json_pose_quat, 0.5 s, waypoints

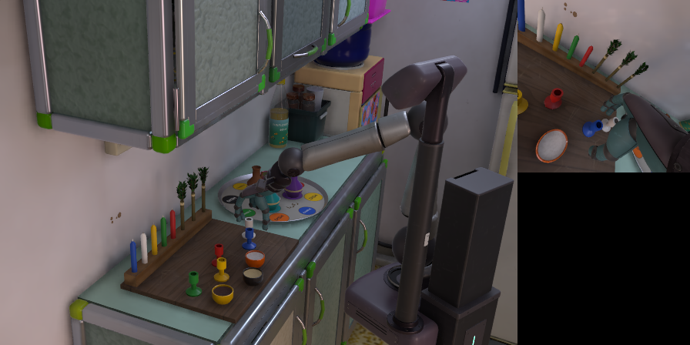R 409 276 107, 0 -1 -100, 96 29 0, 69, tips 15 5 125, 24 89 125, 6 88 125, -10 40 66, -21 39 59. Base. Camera -867 1236 976, 72 -55 -41, -60 -80 3
{"arm": {"position": [0.409, 0.276, 0.107], "rotation": [0.004, 0.596, 0.803, -0.002], "gripper": 0.069, "thumb": [0.015, 0.005, 0.125], "index": [0.024, 0.089, 0.125], "middle": [0.006, 0.088, 0.125], "ring": [-0.010, 0.040, 0.066], "little": [-0.021, 0.039, 0.059]}, "base": [0.000, 0.000, 0.000]}

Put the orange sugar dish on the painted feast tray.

{"arm": {"position": [0.341, 0.315, 0.066], "rotation": [0.001, 0.609, 0.793, -0.001], "middle": [0.006, 0.089, 0.125], "ring": [-0.010, 0.039, 0.065]}}
